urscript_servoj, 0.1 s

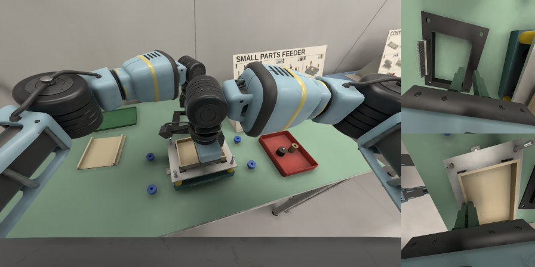R joints 116 16 -87 112 92 -92 -9, 387 -10 979, 0 0 -100, 97 25 0, 3. L joints 117 5 -100 57 97 -83 -38, 607 30 936, 2 0 -100, -100 0 -2, 22. Torso joints 430. Base. Head 0 49. Camera 180 0 1337, 66 0 -75, 0 -100 0
servoj([2.0202, 0.2869, -1.5271, 1.9471, 1.6121, -1.6122, -0.1637]) # right
rq_move(248) # right
servoj([2.0405, 0.0834, -1.7421, 0.9945, 1.6898, -1.4508, -0.6687]) # left
rq_move(203) # left
set_torso([0.430])
set_base([0.000, 0.000, 0.0000])
set_head([-0.0014, 0.8486])

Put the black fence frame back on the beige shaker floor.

servoj([2.0158, 0.2873, -1.5306, 1.9486, 1.6051, -1.6090, -0.1629]) # right
rq_move(255) # right
set_base([0.000, 0.000, -0.0001])
